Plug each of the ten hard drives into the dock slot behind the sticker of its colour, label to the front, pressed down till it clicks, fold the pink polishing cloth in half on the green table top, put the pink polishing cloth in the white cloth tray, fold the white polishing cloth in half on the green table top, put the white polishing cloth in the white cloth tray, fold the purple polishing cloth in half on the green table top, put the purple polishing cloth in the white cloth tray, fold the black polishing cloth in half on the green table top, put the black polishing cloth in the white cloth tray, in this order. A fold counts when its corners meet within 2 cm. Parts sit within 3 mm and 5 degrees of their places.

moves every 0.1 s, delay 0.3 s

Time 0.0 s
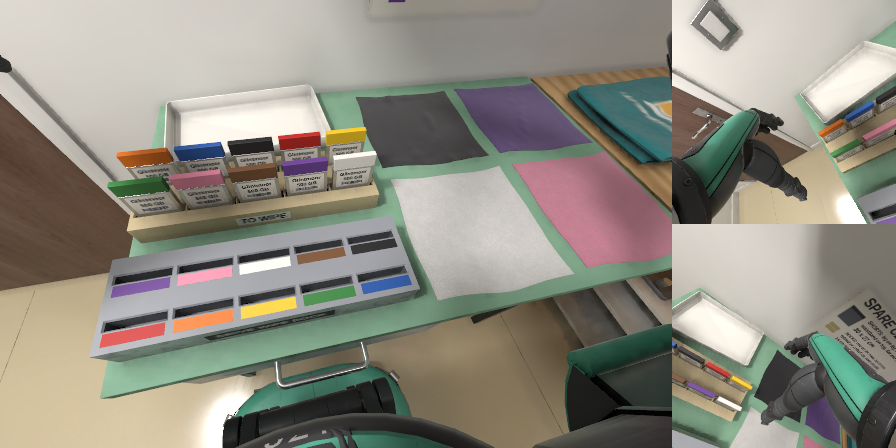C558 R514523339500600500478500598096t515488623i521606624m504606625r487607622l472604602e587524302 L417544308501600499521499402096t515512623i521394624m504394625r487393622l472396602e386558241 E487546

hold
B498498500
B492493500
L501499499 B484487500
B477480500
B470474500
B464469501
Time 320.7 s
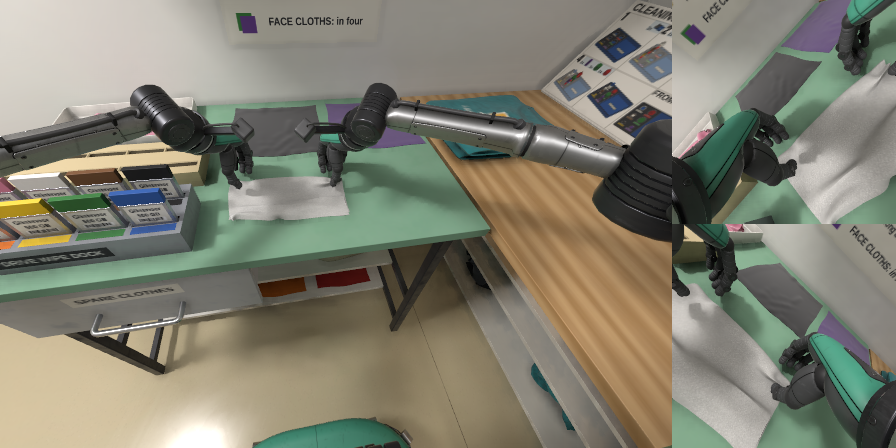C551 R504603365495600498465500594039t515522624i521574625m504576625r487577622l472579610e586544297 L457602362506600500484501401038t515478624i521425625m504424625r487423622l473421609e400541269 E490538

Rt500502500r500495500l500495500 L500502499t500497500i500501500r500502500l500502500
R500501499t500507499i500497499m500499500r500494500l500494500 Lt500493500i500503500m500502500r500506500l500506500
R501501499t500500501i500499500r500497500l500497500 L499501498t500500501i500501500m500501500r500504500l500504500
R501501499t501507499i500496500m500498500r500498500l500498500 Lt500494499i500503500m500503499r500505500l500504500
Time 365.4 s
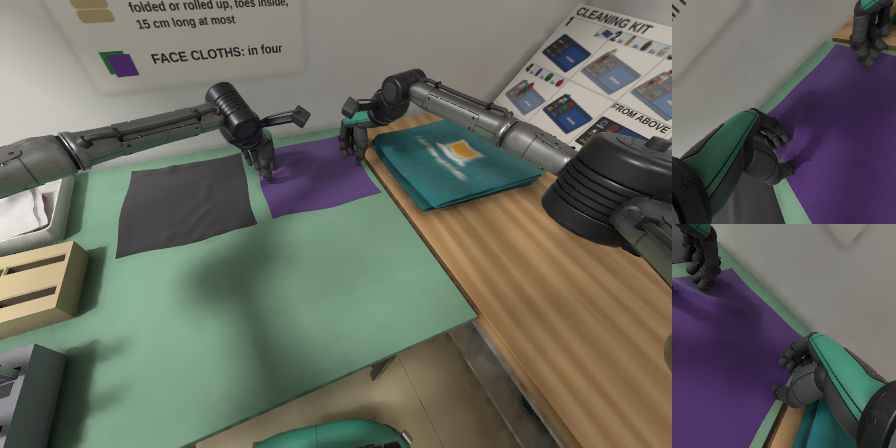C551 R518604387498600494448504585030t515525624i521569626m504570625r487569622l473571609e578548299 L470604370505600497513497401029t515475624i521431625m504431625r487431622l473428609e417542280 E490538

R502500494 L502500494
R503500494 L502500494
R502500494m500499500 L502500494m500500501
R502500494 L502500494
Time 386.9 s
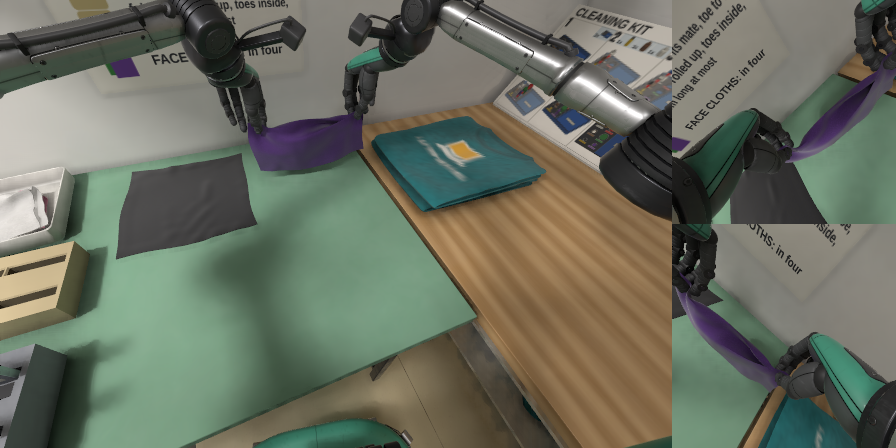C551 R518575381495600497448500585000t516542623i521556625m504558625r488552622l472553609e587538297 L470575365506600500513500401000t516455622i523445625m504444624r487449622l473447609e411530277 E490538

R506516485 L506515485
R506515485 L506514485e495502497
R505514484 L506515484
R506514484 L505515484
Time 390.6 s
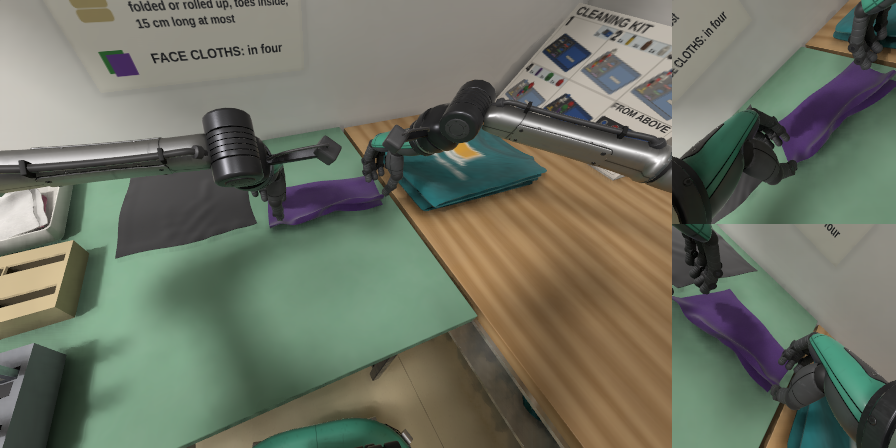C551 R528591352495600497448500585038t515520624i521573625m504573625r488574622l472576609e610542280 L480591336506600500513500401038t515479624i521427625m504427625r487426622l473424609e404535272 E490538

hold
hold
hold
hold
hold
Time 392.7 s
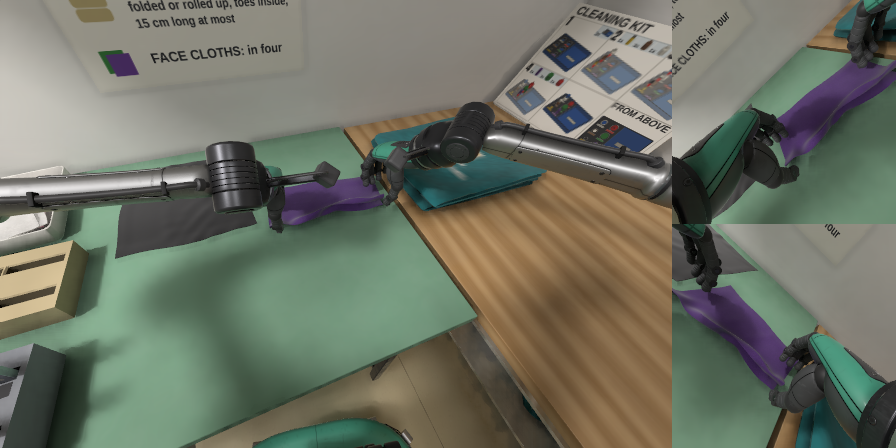C551 R529599350493600503448494585048t515515624i521578625m504578625r488579622l472580609e613544277 L480599332505600507513506401048t515484624i521422625m504421625r487421622l473420609e402540271 E490538

R500505500 L500504499
L500501499
hold
hold
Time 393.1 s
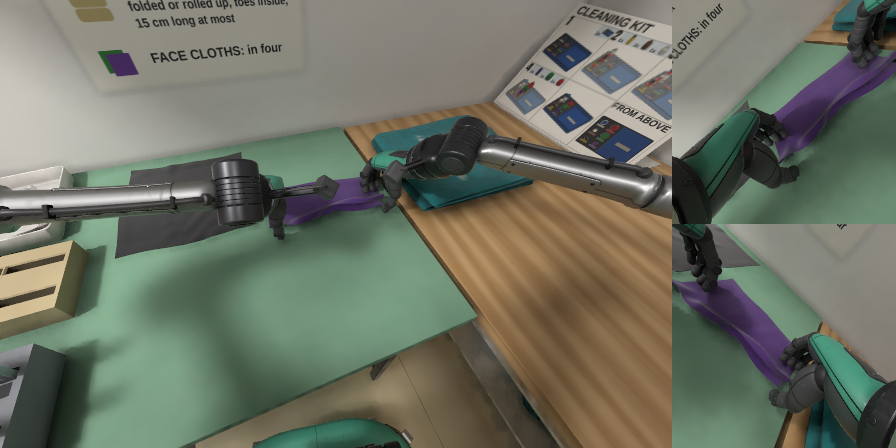C551 R529603350493600503448494585048t515515624i521578625m504578625r488579622l472580609e612545277 L480603333505600507513506401048t515484624i521422625m504421625r487421622l473420609e403540271 E490538

R500500501499500500500t501503500i500499500r500498500l500499500 L500500501499500500500t500496500i500501500m500501500r500502500l500501500
R499499501t501508500i500497500m500498500r500497500l500497500 L500500502498500500500t501492499i500503500m500502499r500504500l500503500
R499499502499500499500t501514498i499493499m500496499r500495500l500495500 L500499502t501486498i500506499m500504499r500503500
R499499502t501517497i499491499m500495499r500495500l500495500 L499499503t501484497i500508499m500505499r500504500l500504500
R498500502500500500500t499498500i500499500m500499500r500498500l500499500 Lt501484496i500509498m500506499
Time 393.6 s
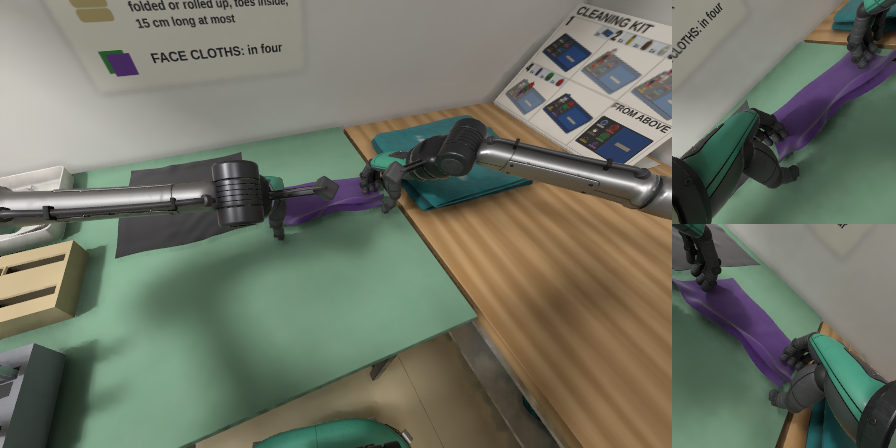C551 R528603350493600502448495585044t515518624i521577625m504578625r488577622l472579609e612546277 L481603333505600506513505401043t515481624i521423625m504422625r487423622l473421609e403540271 E490538

Rt499496502i500501501r500497500l500497500 L500500502501500500500t499506502i500499501m500500501
R499500501501500501500t500503500i500497500m500498500r500496500l500496500 L500499502t499509503r500504500l500504500
R499499502t500498501i500499501m500499501r500498500l500498500 L500500502t499504502i500499501m500500501r500505500l500505500
R499499502t500498500i500497500m500496500r500499500l500498500 L500499502501500500500t500503500i500501500m500502500r500502500l500502500
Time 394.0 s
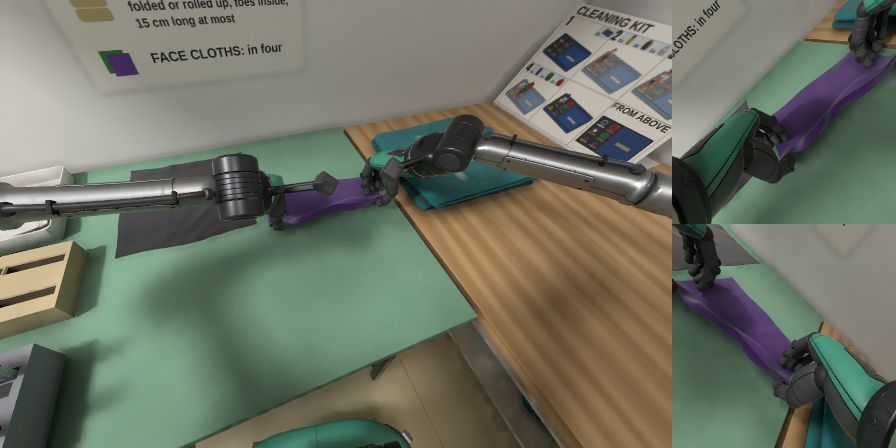C551 R528603351493600501448495585033t515525624i521573625m504575625r488573622l472575609e611546278 L480603334505600506513505401022t516466622i521431624m504428624r487427622l473425609e403540271 E490538

R499499502t500498501i500497500m500496500r500498500l500497500 L500500502t500500501i500504500m500505500r500502500l500503500
R499500501501500500500m500495500 L499500502t500501500i500504500m500505500
R499500501t500505499i500497499m500499500r500495500l500496500 L499500502501500500500t500497500i500504500m500505500r500504500l500504500
R499500501501500501500t501516496i500491498m500496499r500495500l500496500 Li500501500m500501500r500504500l500504500
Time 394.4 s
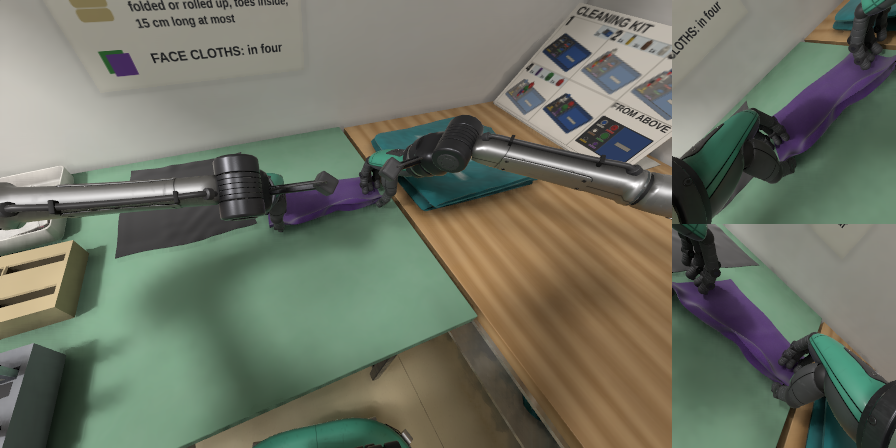C551 R528603352492600502448494585030t515525624i521569625m504571625r488569622l472571609e611546279 L480603335505600507513506401030t515474624i521430625m504429625r487431622l473429609e404541271 E490538

R499499502t500504500i500496500m500496500 L500499501501500500500t501492498i500503499m500501499r500504500
R499499502501500501500m500496500 L500499502t500498500i500503500m500504500
R498500502t500497501i500502501m500501500r500498500l501497500 L500500502501500501500t500494499i500503500m500503500r500503500l500503500
R499500501t501511497i500494499m500497499r500496500l501496500 Lt499502501i500499501m500501501r500501500l500501500
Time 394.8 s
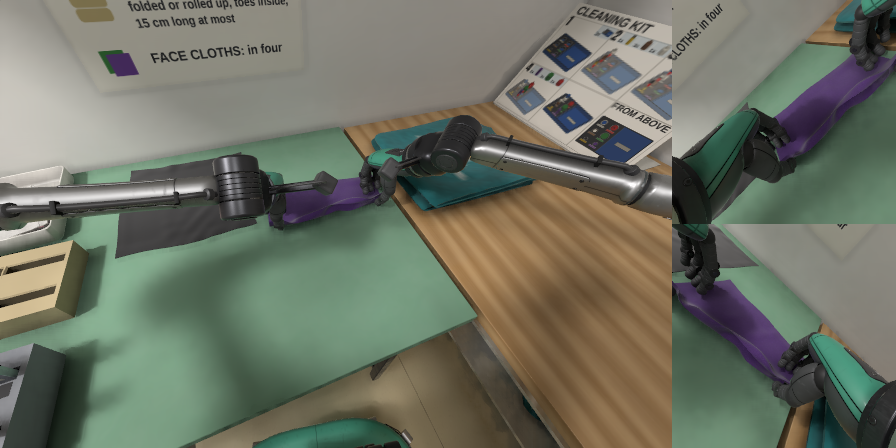C551 R527603353492600503448493585015t516535622i521562624m504567625r488564622l472567609e611546279 L480603335505600508513507401024t515471624i521433625m504432625r487435622l473433609e403541271 E490538

Rt500501500i501500500m500499500r500498500l500498500 Lt499500500i500501500m500501500r500502500l500502500
Rt500506499i500497500m500497500r500498500l500498500 Lt501492498i500505499m500503499r500503500l500503500
Rt499495502i500502501m500502501r500502500l500502500 Lt500499500i500501500m500501500r500501500l500502500
Rt500501500i500498500m499500500r500498500l500498500 Lt500495499i500503500m500502500r500502500l500503500
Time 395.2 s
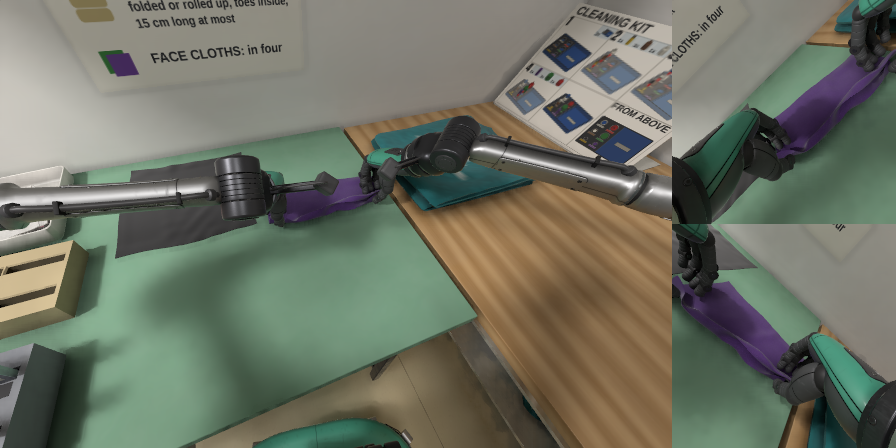C551 R527603353491600504448492585010t516537623i521560624m504564624r488561622l473563609e610546279 L480603336504600509513508401018t515468624i521436625m504435625r487438622l473435609e404541272 E490538

Rt500505499i500496499m500498500r500497500l500497500 Lt499506502i500498501m500500501r500497500l500497500
Rt500504499i500497499m500498500r500496500l500496500
Rt500501500i500499500 L500499500t500505501m500499500
Rt500499500r500498500l500498500
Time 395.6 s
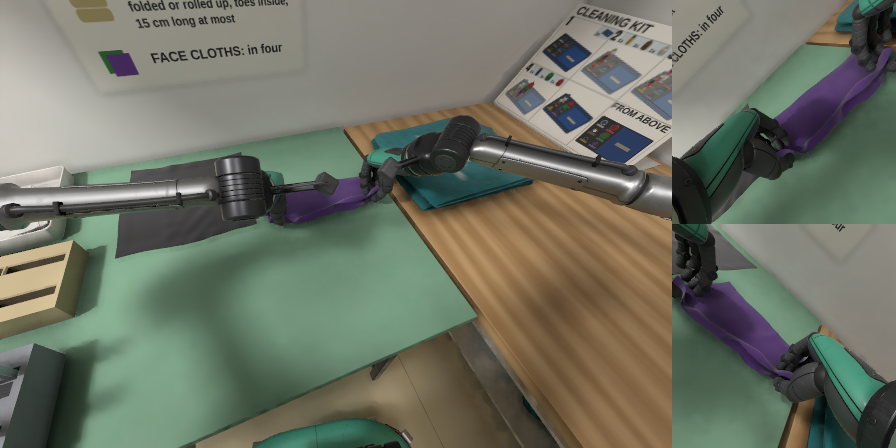C551 R527603353491600504448492585009t515537623i521559625m504563625r488559622l472561609e610546279 L480603336504600509513508401012t515465623i521439625m504437625r487439622l473438609e404541272 E490538

Rt500499500 Lt500498500i500502500m500502500r500501500l500501500
R500500501t500499500i500501500r499500500l500500499 L500500501t500495499i500503499m500502499r500507500l500507500
R499500501t499497501r500503500l500503500 L499500502t500499500i500502500m500501500r500504500l500504500
R498500502r500501500l500501500 L499500502t500499500i500501500m500501500r500503500l500503500
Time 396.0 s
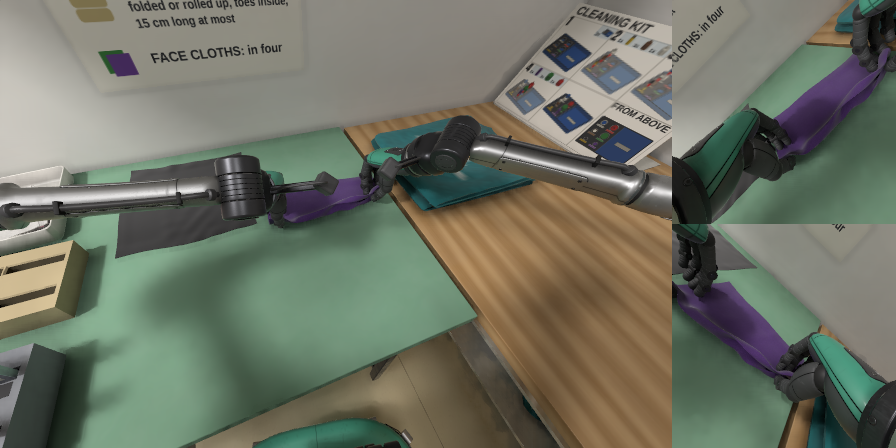C551 R527603353491600504448492585008t516537623i521558625m504562625r488557622l472558609e610546279 L480603336504600509513508401017t515469624i521437626m504437625r487437622l473435609e404541272 E490538

R498500502t500504499i500497500m500499500r500499500l500499500e498497502 L500499502t501494498i500503499m500502499r500503500l500503500
R499500502t501514495i500493498m500496499 L500499503t500498500i500503500m500503500r500501500l500501500
R499499502t503523491i499488496m500494498r500498500 L500500503t500496499i500502499m500501500r500502500l500502500
R499501502t503524489i499487495m500493497l500499500 L500501502t499503501i500499501m500499501
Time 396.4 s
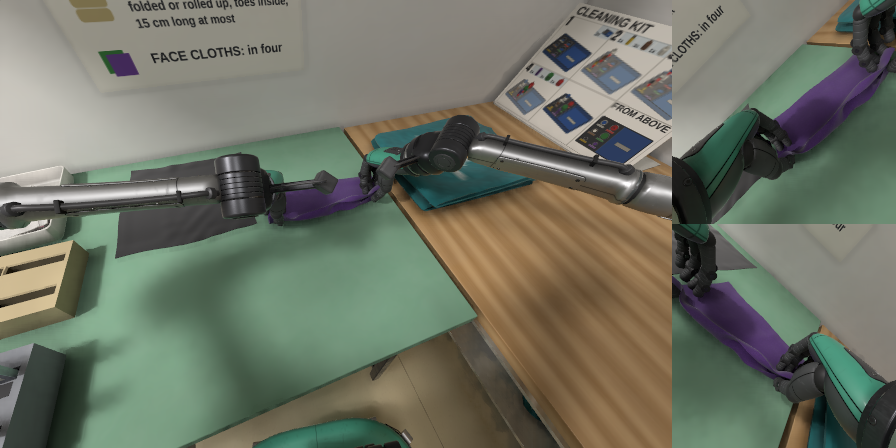C551 R526604354491600504448492585010t515535624i521559625m504562625r487558622l472559609e610546280 L480603337504600509513508401011t515465624i521440625m504439625r487442622l473440609e404541272 E490538

R498500502t503523489l500499500 L500500502t500498500i500504500m500505500r500506500l500505500
Ri499485494m500495498r500498500l500498500 L499499502t500498501i500503501m500505500l500505500
Rt503523489 Lt500496501i500506500m500505500r500506500l500505500
Rm501494498 Lt500496500i500506500m500505500r500505500l500505500
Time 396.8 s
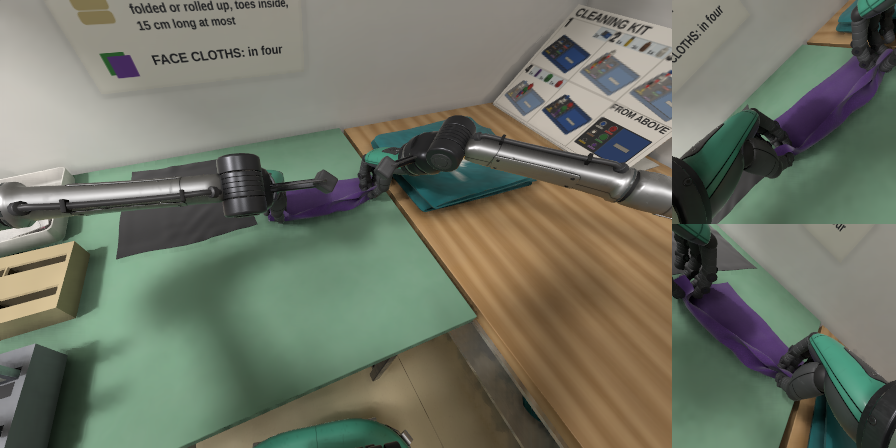C551 R525604355491600504448492585000t516543622i521557625m504558624r487556622l472558609e609546280 L480604338504600509513508401006t515464624i521443626m504443625r487447622l472444609e404541272 E490538

Ri500484494r500498500l500499500 Lt500494500i500507499m500505500l500504500
Rt503524488 Lt500492499i500507498m500506499
Ri499483493m500494498l500499500 Lt500493499i500505499
Lt501482494i499511496m501506497
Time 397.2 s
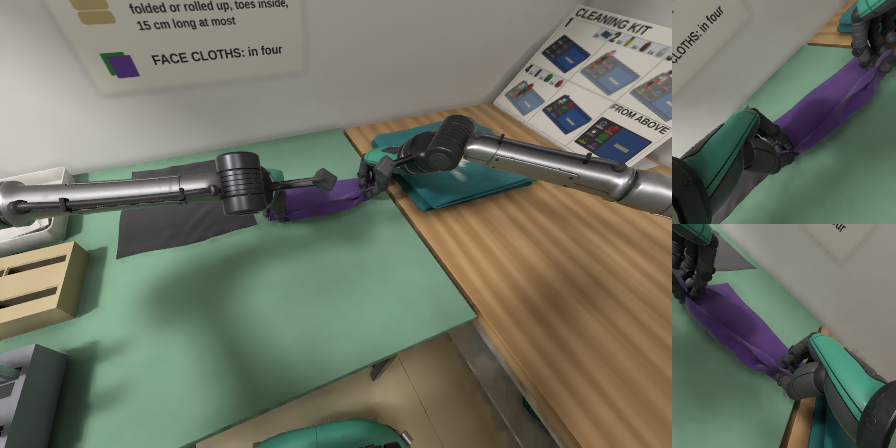C551 R525604355491600504448492585000t516543622i521558625m504557624r487554622l472556609e609546281 L480603339504600509513508401001t515463625i521447626m504447626r487452622l472450609e404541272 E490538

R500500501 Lt503471487i497517493m501509495
Lt504463482i497521491m501511494
hold
Li494515493
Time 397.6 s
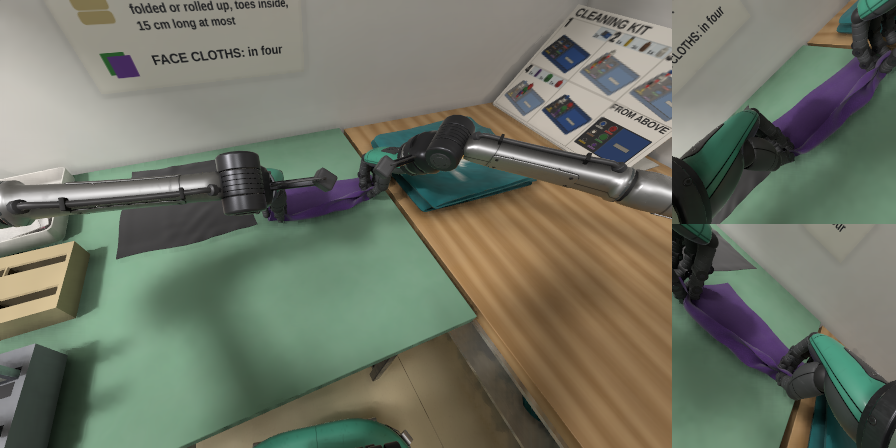C551 R525604356491600504448492585000t515543622i519558625m504557624r487553622l472555609e609546281 L480603339504600509513508401000t515460625i526452625m503448626r487453622l472451609e404541272 E490538

Li497518492
hold
Li498519491
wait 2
R500498500 L500498500
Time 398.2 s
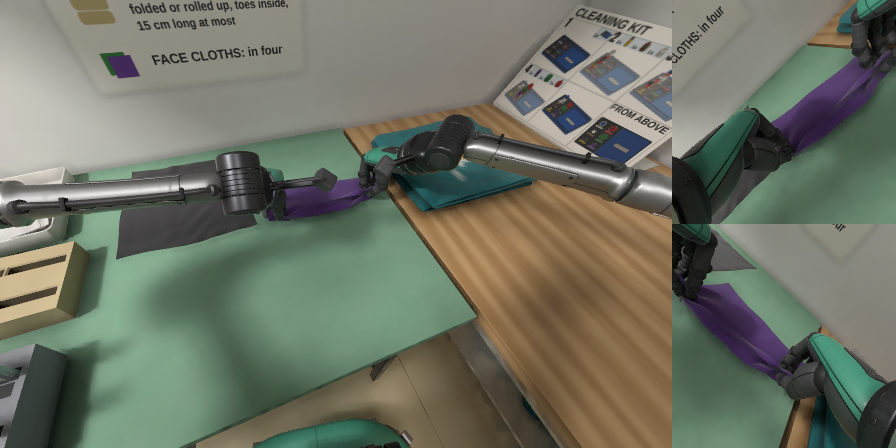C551 R525604356491600504448492585000t515543622i519558625m504557624r487553622l472555609e609546281 L480603339504600509513508401000t512459625i521451625m502447626r487453622l472451609e404541272 E490538

R500495500499500499500 L500495501498500499500
R499489502498500498500 L499490502497500499500
R498483503497500498500 L499484503497500499500
R498480504497500498500l500499500 L499481504497500500500
R498481504497500498500 L499480505497500500500
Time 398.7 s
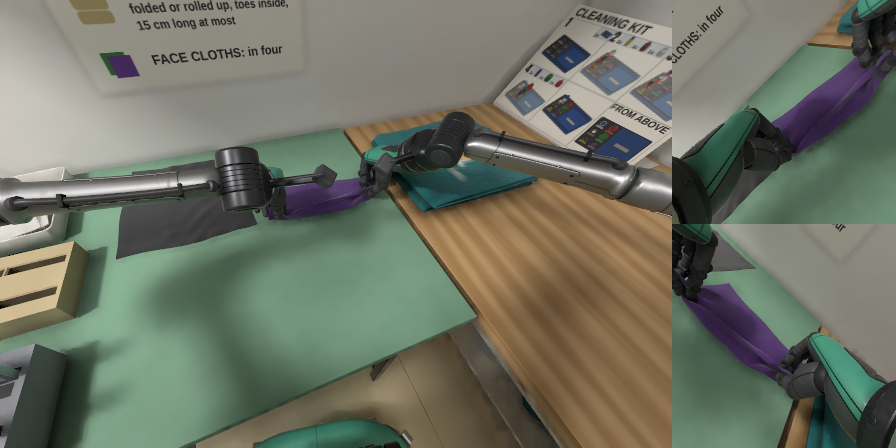C551 R525602356492600503448494585000t515543622i519558625m504557624r487553622l472555609e608546281 L480601339505600506513506401000t512459625i521451625m502447626r487453622l472451609e404540272 E490538

R498485504 L499484504497500500500
R498490503498500499500 L499489503497500499500
R499494502498500499500 L499495502
hold
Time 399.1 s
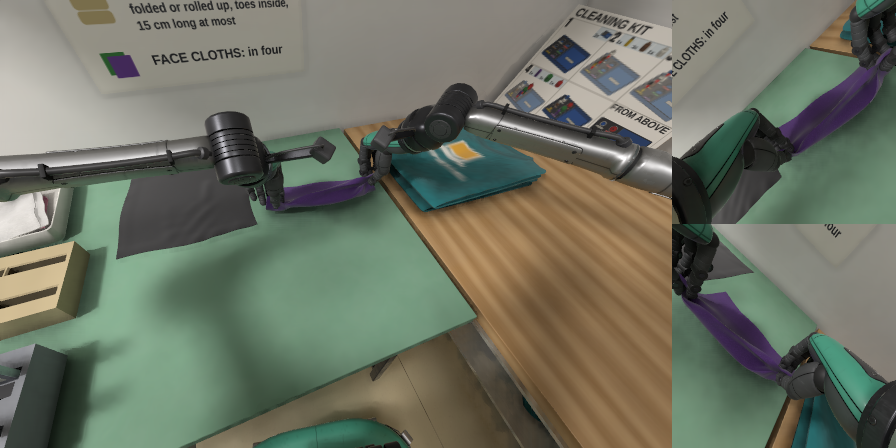C551 R525595357495600499448498585000t515543622i519558625m504557624r487553622l472554609e606543284 L479594341505600502513502401000t512459625i521451625m502447626r487453622l472451609e405537273 E490538

L500499500
hold
hold
hold
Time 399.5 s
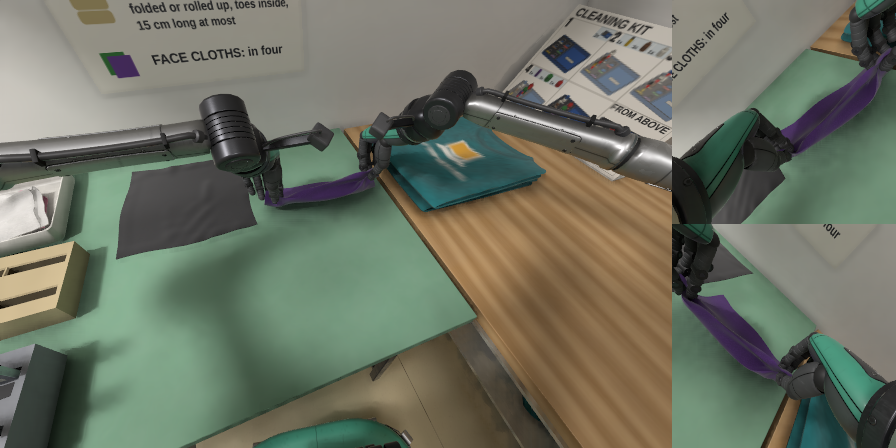C551 R525593358496600497448500585000t515543622i519558625m504557624r487553622l472554609e605543285 L479593341506600501513500401000t512459625i521451625m502447626r487453622l472451609e405537273 E490538

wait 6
R500496501 L499496501e501495501
R499492503 L498492503
R497486506 L497485507
R496480509 L496479509
R494473511500501500500e491489509 L494472512500502500500
R491469511500503500500e489487510 L490468514500505500500
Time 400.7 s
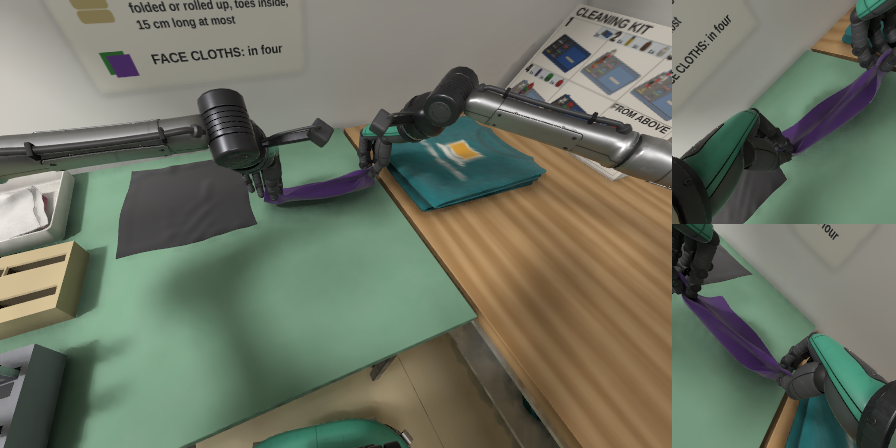C551 R524591359496600497448500586000t515543622i519558625m504557624r487553622l472554609e605542285 L479591342506600501513500401000t512459625i521451625m502447626r487453622l472451609e405534273 E490538

R485468507500504500500 L483468513500506500500
R479469501500504500500 L476470511500506500500
R475472496500504500500 L470474509500506500500
R473475493501504500500 L469477507500506500500e486492487
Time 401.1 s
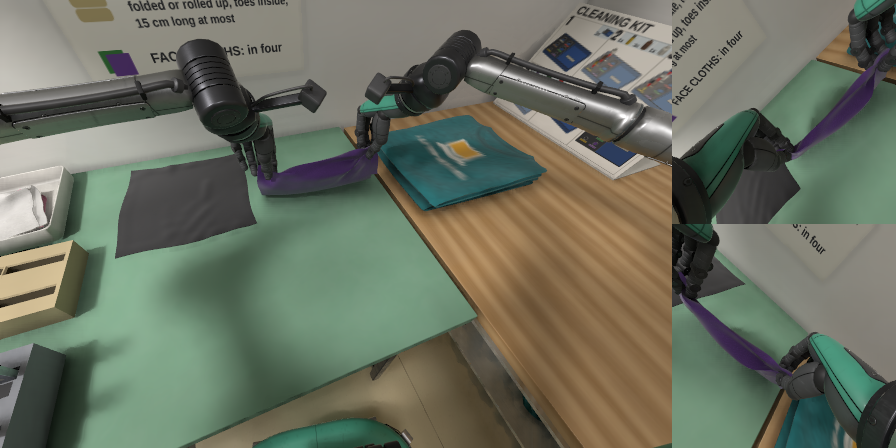C551 R521580363495600497450500587000t515543622i519558625m504557624r487553622l472554609e600537289 L475579347506600500508500400000t512459625i521451625m502447626r487453622l472451609e403530272 E490538

R476480493500504499500 L472480506500506500500e488492488
R480484494500504500500 L478484505500506500500
R487489496500505500500 L484489504500506500500
R492493497500504500500 L490493503500506500500
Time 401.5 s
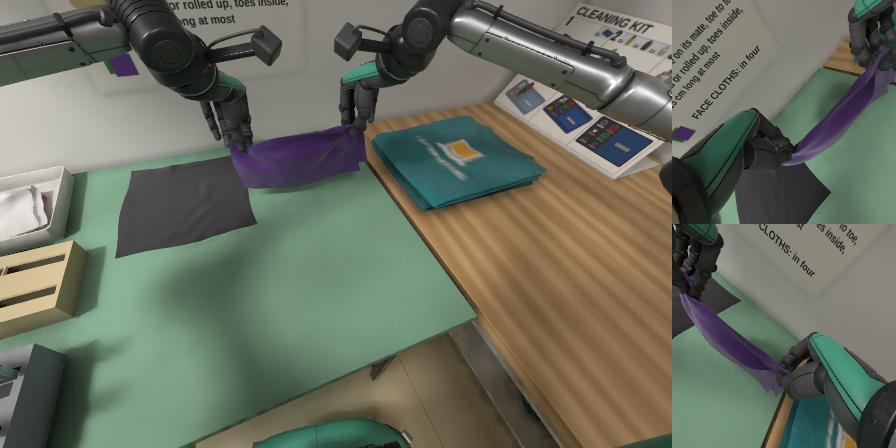C551 R510568361496600498456500590000t515543622i519558625m504557624r487553622l472554609e594534294 L463568351506600500499500400000t512459625i521451625m502447626r487453622l472451609e398527267 E490538

R496496498500502500500 L495496501
hold
hold
hold
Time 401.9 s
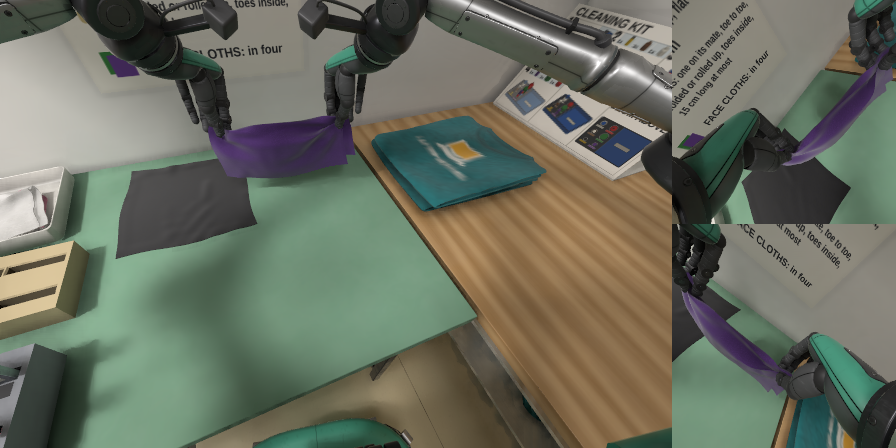C551 R506565360495600498461500592000t515543622i519558625m504557624r487553622l472554609e590532295 L458565353506600499491500400000t512459625i521450625m502447626r487453622l472451609e396527265 E490538

hold
hold
hold
hold
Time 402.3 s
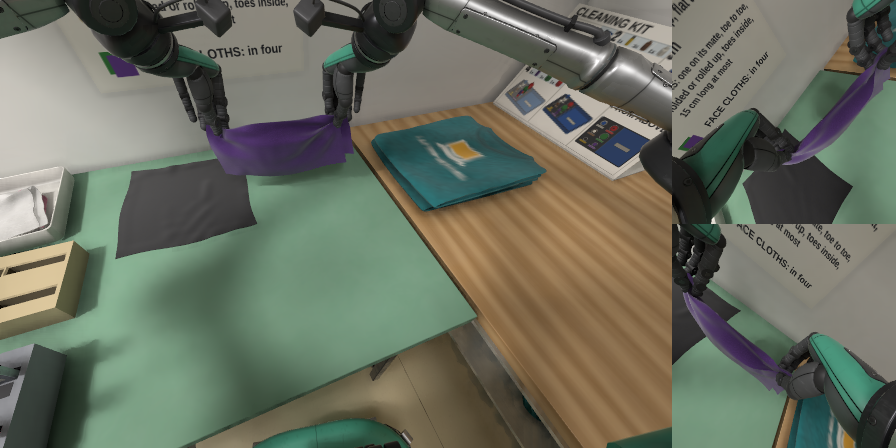C551 R506565360495600498461500592000t515543622i519558625m504557624r487553622l472554609e590532296 L458565353506600499491500400000t512459625i521450625m502447626r487453622l472451609e396527265 E490538

hold
hold
hold
R503502506500499500500 L504502503500498500500
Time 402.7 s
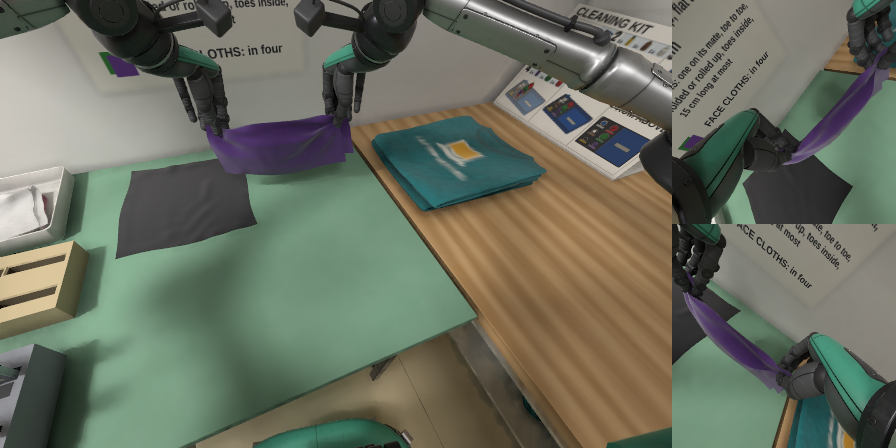C551 R506565360495600498461500592000t515543622i519558625m504557624r487553622l472554609e590532295 L458565353506600499491500400000t512459625i521450625m502447626r487453622l472451609e396527265 E490538

R506505513500497500500 L508505506500496500500
R510508519500496500500 L512508510500494500500
R512510522500496500500 L514510513500494500500
R513510523500496500500 L515510515500494500500
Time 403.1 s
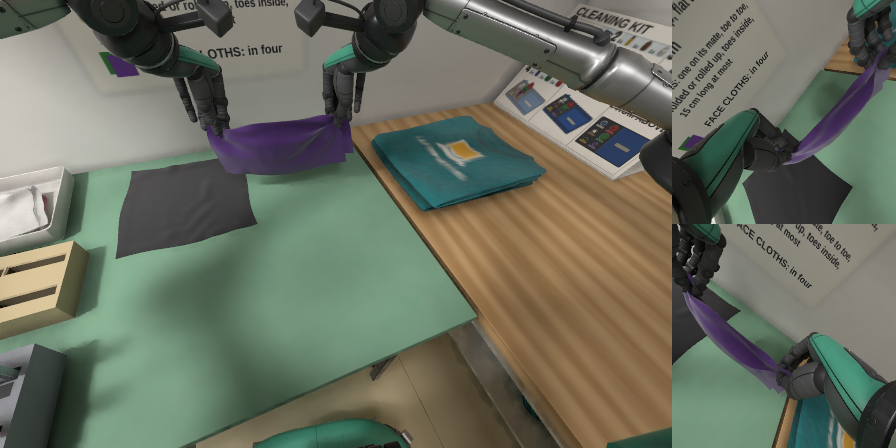C551 R507565362495600498460500592000t515543622i519558625m504557624r487553622l472554609e590533296 L459565354506600500493500400000t512459625i521450625m502447626r487453622l472451609e398527266 E490538

R513510523500496500500 L515511515501494501500
R513511522501496500500 L515512513501494501500
R512514520501496500500e498503501 L514513511501494500500
R511518514500496500500 L512516506500494500500e513503509
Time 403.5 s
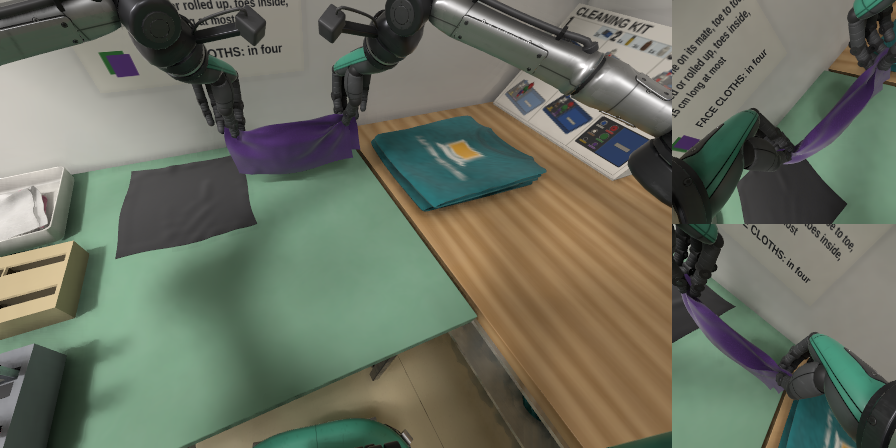C551 R512570372496600497454501589000t515543622i519558625m504557624r487553622l472554609e589535296 L465570360505600500503500400000t512459625i521450625m502447627r487453622l472451609e404528272 E490538

R509520506500496500500 L510521499500494500500e508504505
R507521496 L509521492e501505501
R506520489 L508521486
R506519484 L506519483500499500500
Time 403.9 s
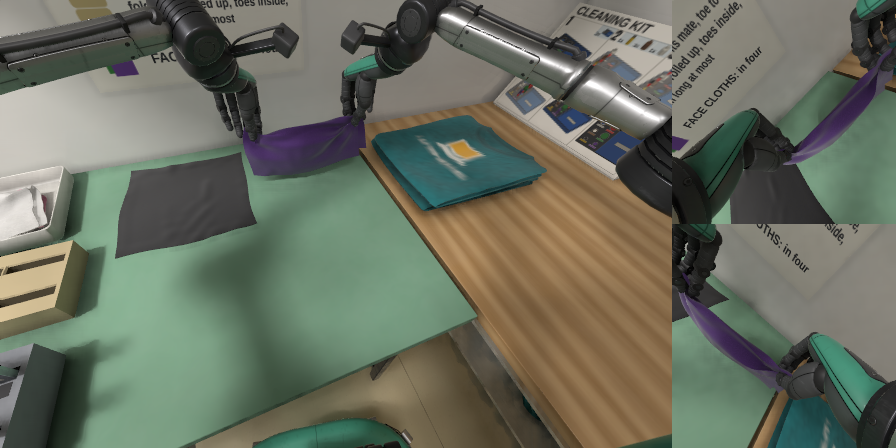C551 R516576378496600497449501586000t515543622i519558625m504557624r487553622l472554609e588537296 L470576362505600500510499401000t512459625i521451625m502447627r487453622l472451609e410529276 E490538

R507516482 L506517483
R507517481 L507517481
R507517481 L507517481
R507517481 L507516481
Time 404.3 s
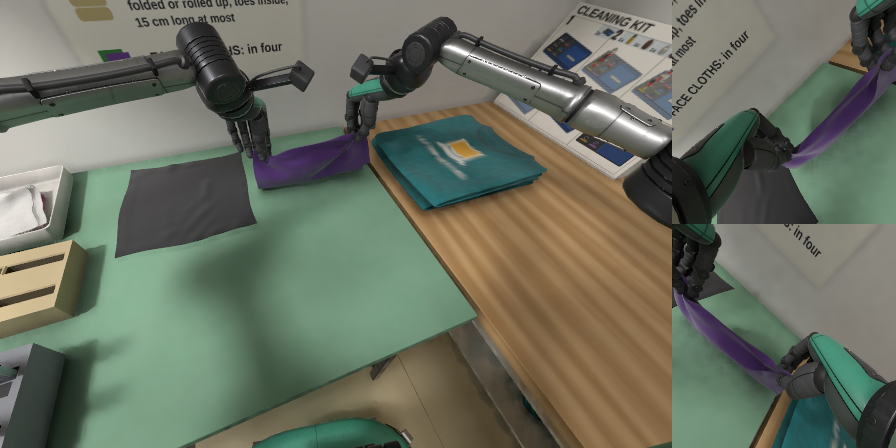C551 R519585372496600497448500585000t515543622i519558625m504557624r487553622l472554609e594540293 L473585356505600501513500401000t512459625i521451625m502447627r487453622l472451609e408532275 E490538

R507517481 L507517481
R507516481 L507517481e496504497
R507516481 L507516481
R507515481 L507515481
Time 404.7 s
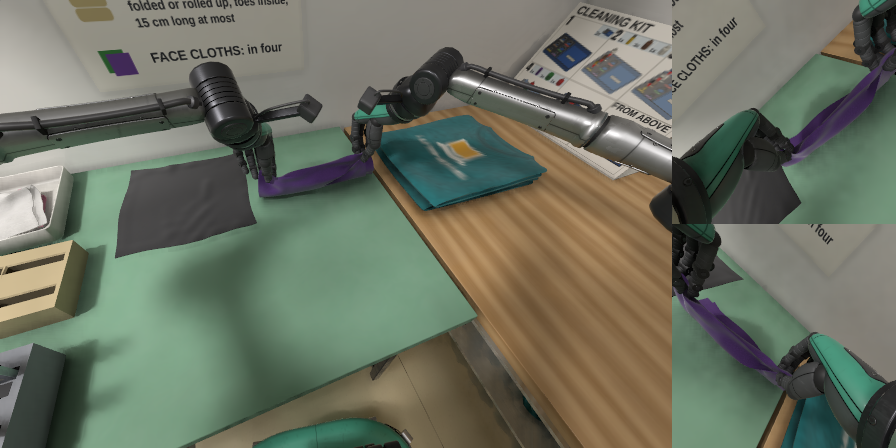C551 R522592364496600497448500585000t515543622i519558625m504557624r487553622l472554609e601543288 L476592348505600501513500401000t512459625i521451625m502447627r487453622l472451609e406535274 E490538

R507515481 L507515481
R506512483 L506513483
R504510487 L505510487
R502506492 L502505493
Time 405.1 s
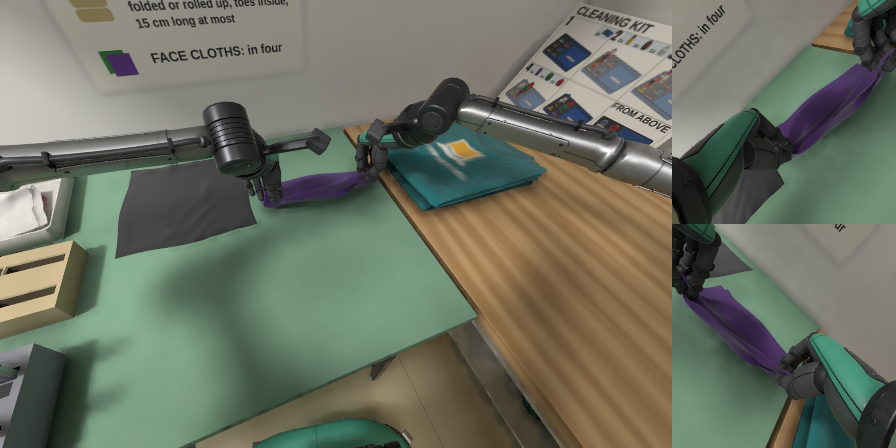C551 R525599356496600497448500585000t515543622i519558625m504557624r487553622l472554609e606545284 L479599340505600501513500401000t512459625i521451625m502447627r487453622l472451609e405538273 E490538

R501502497 L501502497
hold
hold
R501502499 L500501499t507467484i497518491
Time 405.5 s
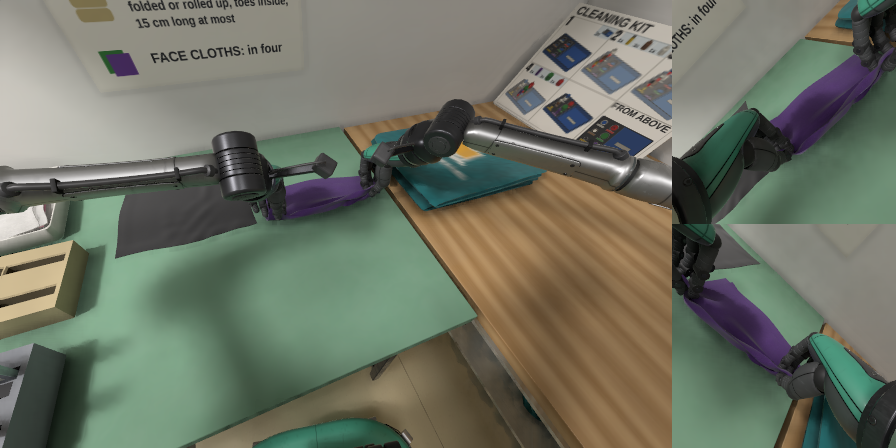C551 R526601353496600497448500585000t515543622i519558625m504557624r487553622l472554609e608545282 L480601337505600501513500401000t512459625i521451625m502447627r487453622l472451609e405539272 E490538

R501503498t503517493i501487496m500496499r500501500l500502500 L501502498t506474489i498514494m503509495r500499500l500499500
R501503497t501502499i502496498m500501500r500505500l500506500 L501502497t504492497i499498500m502500498r500493500l500494500
R501503496t500492502i502502500m500503501r500507500l500507500 L501500497t503499500m501502499r500495500l500495500
R501501496t499488502i501506500m500506501r501508500l500508500 L501499497t503506500i499490501m500496499r501494499l500493500
R501498496i500504501m500503501r500504500l500504500 L502498497t503503500i499497499m500500499r500497500l500497500
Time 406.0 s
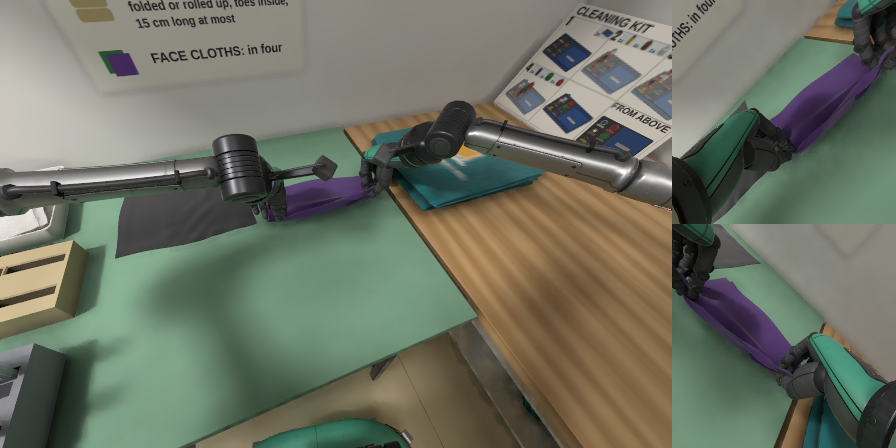C551 R526602352496600497448500585000t516542623i520557625m504557624r487555622l472557609e608545281 L480602336505600501513500401000t513459625i523449626m504446627r487451622l473449609e405540273 E490538

R501495497t500491500i500507500m500506500r500507500l500507500 L501496496t502508499i499492499m500494499r500492500l500494500
R502494497t500498500i500502500m500502500r500502500l501503500 L501494496t500502500i500499499m500499500r500497500l500497500
R501492497t500495500i500506500m500506500r500506500l501507500 L501492497t500506500i500495500m500494500r500493500l500493500
R501489498t500498500i500502500m500503500r500502500l500503500 L501489499t499503500i500498500m500497500r500496500e499492500
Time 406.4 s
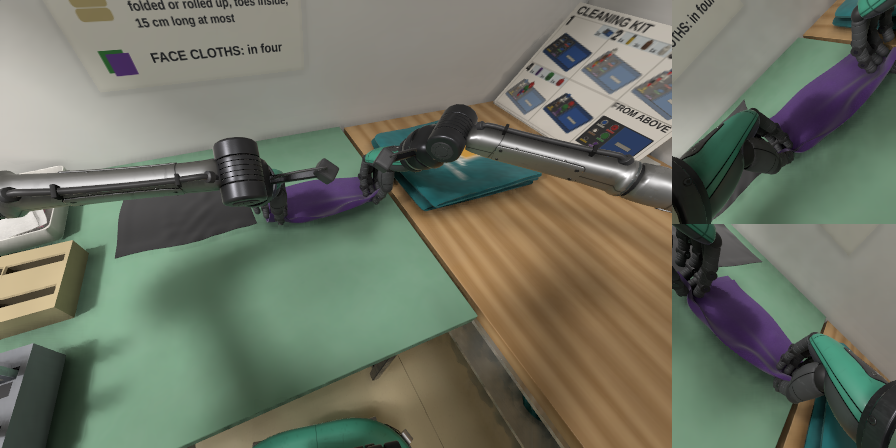C551 R527602351496600497448500585018t515530624i521563625m504563625r487563622l472565609e609545280 L481601335505600501513500401005t516463624i521442625m504443625r488444622l473442609e404540272 E490538

R500485499t500494500i500506500m500506500r500507500l500506500 L500485499t500508500i500493500m500492500r500491500l500492500e498490499
R500482500t500498500i500502500m500502500r500502500l500501500 L500482499t500502500i500498500m500498500r500498500l500498500e498491499
R499482501t500494500i500506500m500506500r500506500l500506500 L500483501t500506500i500494500m500494500r500494500l500494500e499493499
R499486501 L499487501t500509500i500491500m500490500r500491500l500490500e499494499
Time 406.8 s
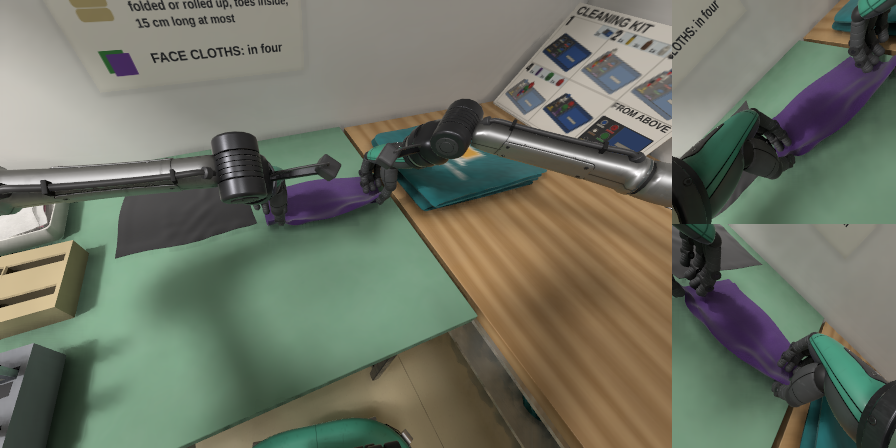C551 R527598350496600497448500585026t515527624i521567625m504568625r487567622l473570609e610544280 L481598334505600501513500401015t515468624i521438625m504439625r488438622l473436609e404537272 E490538

R499492501 L499492502t500509500i500491500l500491500
R500498500
hold
hold
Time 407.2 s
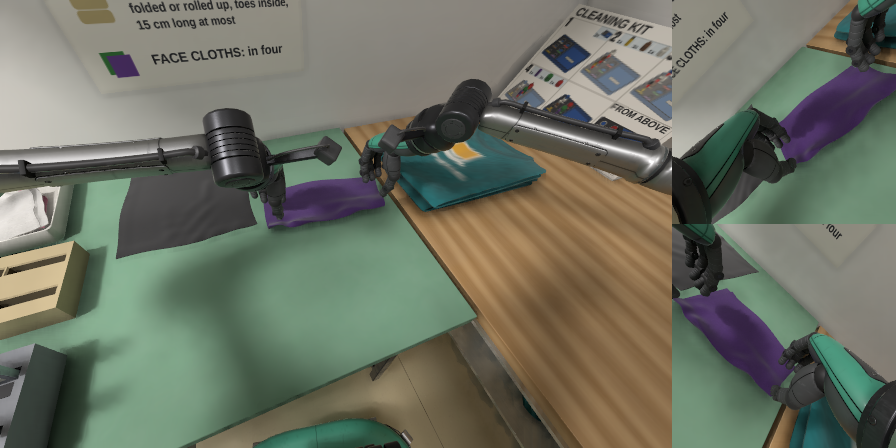C551 R527592351496600497448500585038t515521624i521573625m504574625r487574622l472576609e610543280 L481592334505600501513500401033t515477624i521429625m504429625r488428622l473426610e404535272 E490538

R500500503502500501500t500498500i500501500m500501500r500501500l500501500 L499500504502500500500t500502500i500499500m500499500r500499500l500499500
R500501507503500502500 L497501510503500500500
R499502514503500502500 L494502520503500500500t500501500
R498503521503500502500 L492503530503500501500
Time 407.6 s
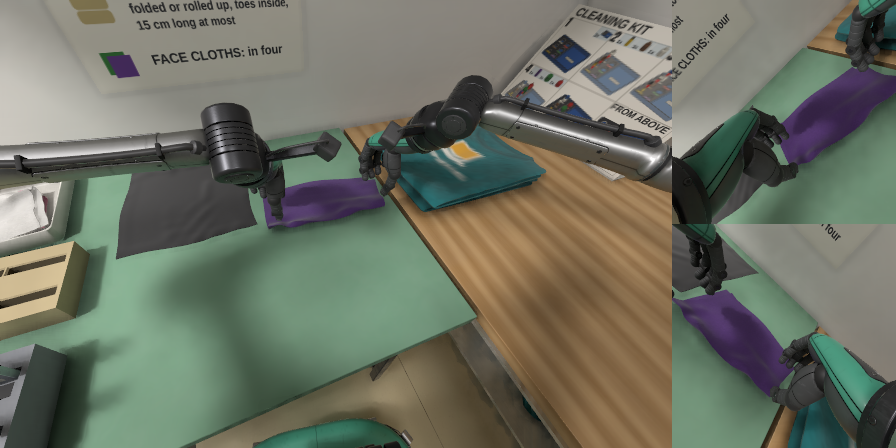C551 R527592352495600499448499585040t515519624i521574625m504575625r487575622l472577609e610543280 L480592336505600502513501401041t515481624i521425625m504425625r488425622l473423609e404535272 E490538

R498505528503500502500e489501511 L490504538504500501500
R498506532503500502500 L489505542504500500500e510502507
R498505530503500502500 L488505540504500500500
R498504525503500502500 L490503535504500501500
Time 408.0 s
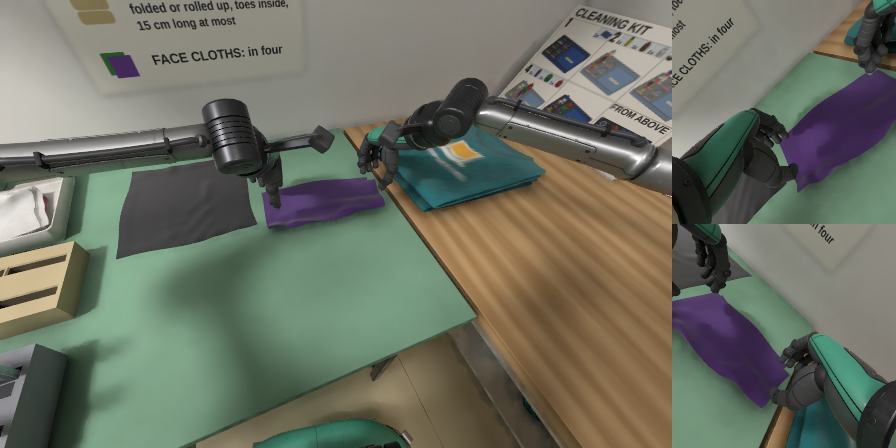C551 R526594359492600502448495585041t515518624i521575625m504575625r487575622l472578609e607544283 L478593347504600506513505401042t515481624i521425625m504425625r488425622l473423609e406537274 E490538

R499503517503500501500 L493503525504500501500
R499501511504500501500 L496501516504500500500
L498500507503500500500
R500499501 L499500502
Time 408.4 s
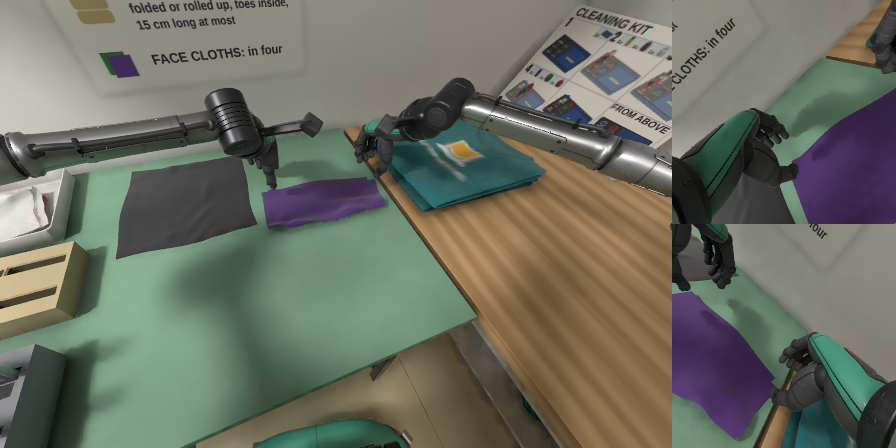C551 R525596370490599505448490585041t515518624i521575625m504575625r487575622l472578609e603545287 L474595361504599510513510401042t515481624i521425625m504425625r488425622l473423609e410538276 E490538

hold
hold
R494507498 L501507500
R489514497 L501514500
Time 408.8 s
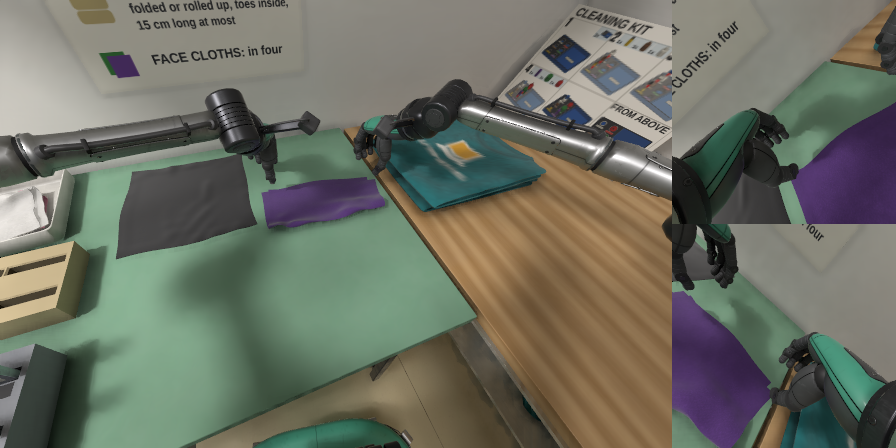C551 R525596372490599508448488584041t515518624i521575625m504575625r487575622l472578609e602545287 L473596364504599513513512402042t515481624i521425625m504425625r488425622l473423609e410539276 E490538

R490517497 L501516500
R496513499 L500512500
R500510499 L500509499e501501501
R500507500 L500507499
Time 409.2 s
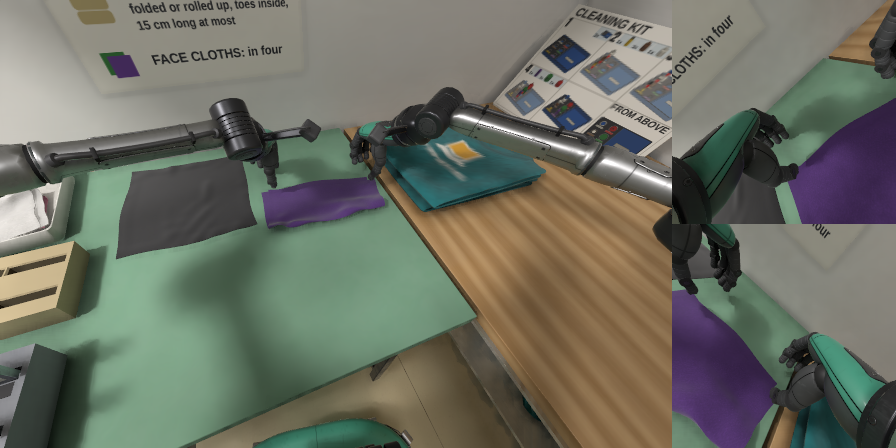C551 R522601371490599508448488584041t515518624i521575625m504575625r487575622l472578609e601547288 L474601364504599513513512402042t515481624i521425625m504425625r488425622l473423609e411541276 E490538

R498503501 L498503499
R496501501 L497501498
R495501501t501501500 L496501498
R494501502500500501500 L496501498
